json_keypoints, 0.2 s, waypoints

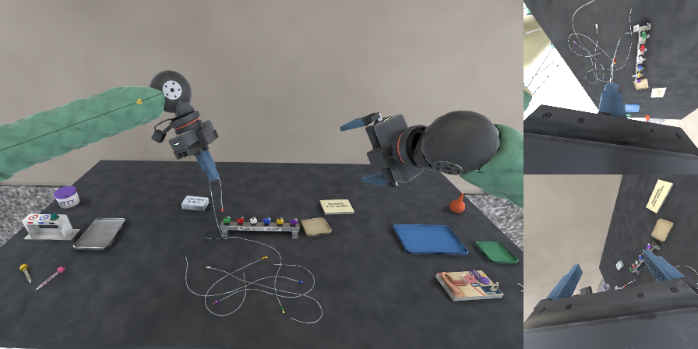R 702 -86 331, 73 49 -47, -23 -48 -85, 110. L 691 238 247, -10 -41 -91, 97 -23 0, 0. Camera 151 17 589, 84 16 -51, 18 -98 0
{"right": {"points": [613.8, -144.2, 387.6, 716.8, -54.6, 385.6, 687.1, -117.3, 275.7]}, "left": {"points": [703.1, 286.5, 356.4, 700.8, 235.5, 247.4, 681.4, 240.0, 247.5]}}

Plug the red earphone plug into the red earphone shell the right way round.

{"right": {"points": [615.8, -115.1, 365.9, 727.5, -36.8, 367.3, 683.2, -79.4, 252.8]}, "left": {"points": [703.0, 286.5, 356.8, 700.9, 235.6, 247.7, 681.3, 240.2, 247.8]}}
